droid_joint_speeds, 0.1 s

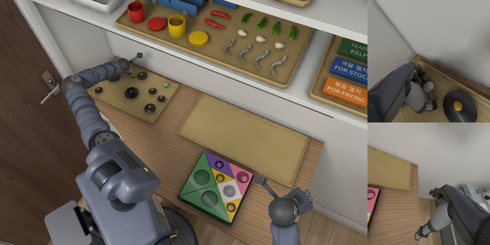R joints 85 65 -62 124 -110 90 -126, 492 -260 1077, 0 0 -100, 100 0 0, 96, tips 15 -12 123, 21 106 124, 4 106 125, -13 107 122, -28 104 102. L joints 78 91 -107 72 56 -46 98, 383 782 828, 19 0 -98, -1 -100 0, 19, tips 17 -23 107, 17 -71 108, 7 -43 74, -10 -40 66, -22 -39 59. Torso joints 665. Base. Camera 91 -295 2043, 26 44 -86, 84 -55 -3

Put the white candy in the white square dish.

[0.00, 0.00, 0.00, 0.00, 0.00, 0.00, 0.00, 0.00, 0.000, 0.000, 0.000, 0.000, 0.000, 0.000, 0.000, 0.000, 0.000, 0.000, 0.000, 0.000, 0.000, 0.000, 0.000, 0.03, -0.32, 0.08, -0.30, 0.06, -0.64, -0.47, 0.80, 0.000, 0.000, 0.000, 0.000, 0.000, 0.000, 0.000, 0.000, 0.000, 0.000, 0.000, 0.000, 0.009, -0.002, 0.009, 0.000, 0.000, 0.000, 0.00]
